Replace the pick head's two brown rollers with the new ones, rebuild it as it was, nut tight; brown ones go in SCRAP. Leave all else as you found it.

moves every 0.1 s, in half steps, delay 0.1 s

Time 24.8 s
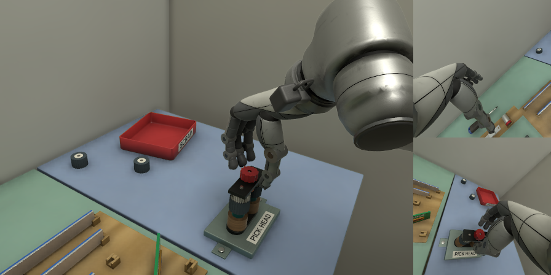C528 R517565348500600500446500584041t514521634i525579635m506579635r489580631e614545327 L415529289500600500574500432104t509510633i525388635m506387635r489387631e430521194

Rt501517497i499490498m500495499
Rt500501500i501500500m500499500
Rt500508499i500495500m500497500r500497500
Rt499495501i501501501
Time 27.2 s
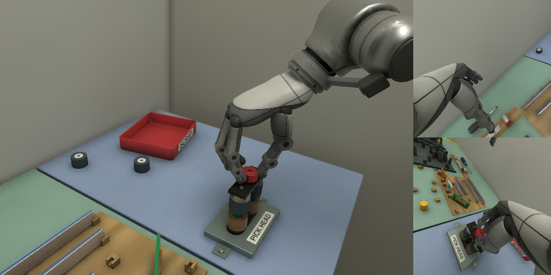C528 R517564348499600500400499496014t516534633i533563635m507566635r489561631e630515346 L415529289500600500574500432104t509510633i525388635m506387635r489387631e430521194

Rt501509498i493494498m500497499
R500498494t500499500i495503500m500501500
Rm500501500r500501500
Ri499502500m500501500r500502500
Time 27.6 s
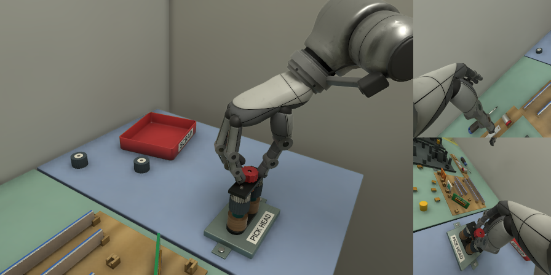C528 R517564348500600500400499496020t516532633i529568635m506567635r489561631e630515346 L415529289500600500574500432104t509510633i525388635m506387635r489387631e430521194

Rt500500499i499501500m500501500
Rt500498500i499503500m500504500r500504500
R501498496t499494500i499507500m500508500r500508500
Rt499492501i499510500m500510500r500514500
Rt499495501i498506500m500506500
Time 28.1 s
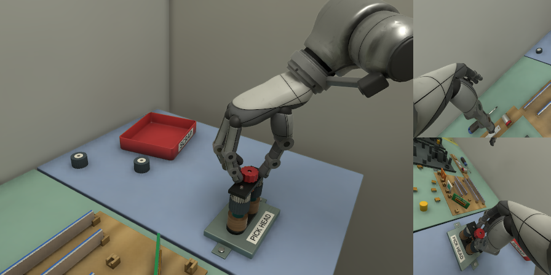C528 R517564348500600499400500496029t515528633i528573636m506574636r489568631e630515346 L415529289500600500574500432104t509510633i525388635m506387635r489387631e430521194

R501498499i498502500m500502500
hold
Ri499499500
hold
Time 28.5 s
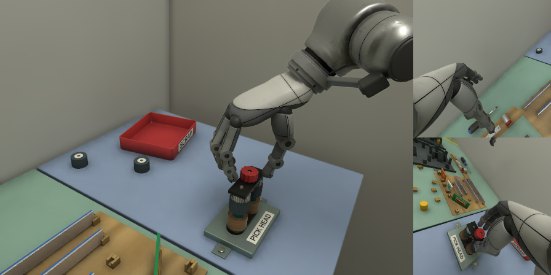C528 R517564348500600500400500496037t514524634i525577636m506577636r489577631e630515346 L415529289500600500574500432104t509510633i525388635m506387635r489387631e430521194

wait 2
R499498501
R485496519500502500500
R477496533500506500500
R508496532501508499500
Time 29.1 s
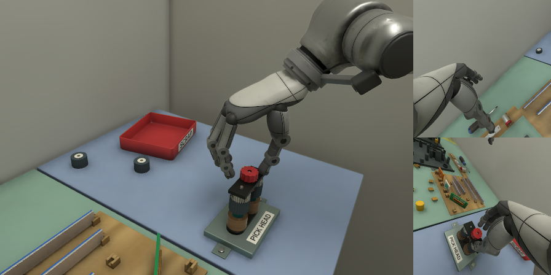C528 R514564352500600499400500498037t514524634i525577636m506577636r489577631e627515348 L415529289500600500574500432104t509510633i525388635m506387635r489387631e430521194

R544496514501508499500
R542496470501508501500
R519498430501508501500
R502500411500506500500
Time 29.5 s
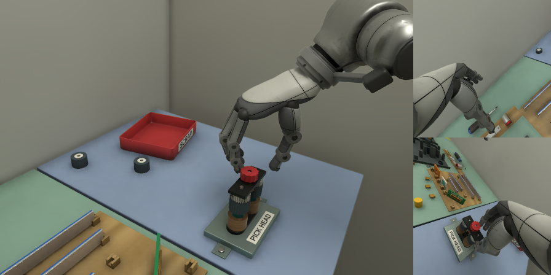C528 R521564348499600500400499504041t514524634i525584636m506579636r489577631e634515344 L416528289500600500574500432104t509510633i525388635m506387635r489387631e430521194

R493500420499506499500i500491499
R471500464499506499500i500497499m501492498
R451500517499506499500i500500499r501494499
R465498566500508500500i500501500m500499500
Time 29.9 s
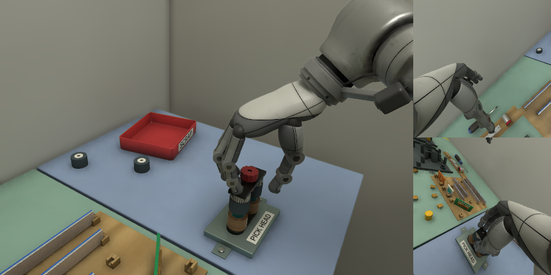C528 R515564341500600500400500509036t514524634i525576635m506577635r489578631e627523343 L416528288500600500574500432104t509510633i525388635m506387635r489387631e430521194

R497498588500508500500
R536498567501508501500r500501500
R556498522501508501500t501505500r500501500
R540496466501508501500t500502500
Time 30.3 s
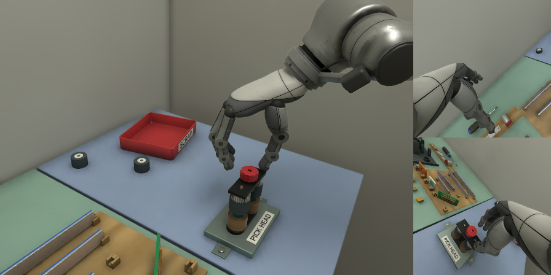C528 R520564354500600499401500515036t514524634i525577635m506577635r489578631e633517344 L415529289500600500574500432104t509510633i525388635m506387635r489387631e430521194

R508496428500508500500
R487500411499506499500
R481500419500506497500i501491499
R466500466501506499500t500499500i500497500m501492498
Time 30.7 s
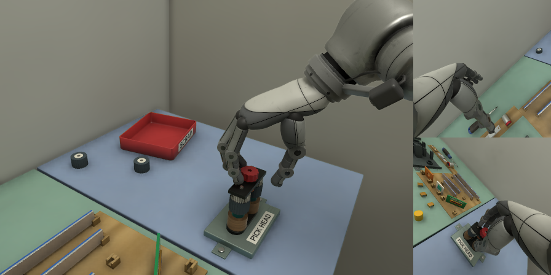C528 R518564340500600500402500521037t514525634i525577635m506579636r488582632e631525339 L415529289500600500574500432104t509510633i525388635m506387635r489387631e430521194

R455500524500506500500i500499500m500498499r500495499
R477498571500508500500i500501500r500498500
R510498589500508500500
R544498561501508501500
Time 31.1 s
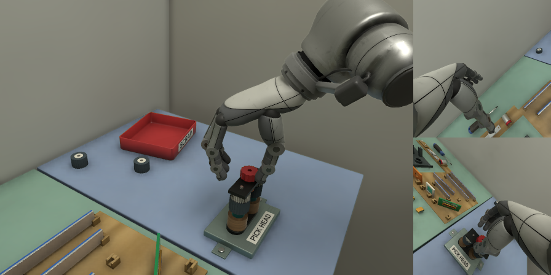C528 R514564351500600500404500526040t514520635i525577635m506576635r489577631e627524342 L415529289500600500574500432104t509510633i525388635m506387635r489387631e430521194

R558498514500506500500t501505499
R536498462500506500500t500502500
R496496428501508501500
R475498413500508500500
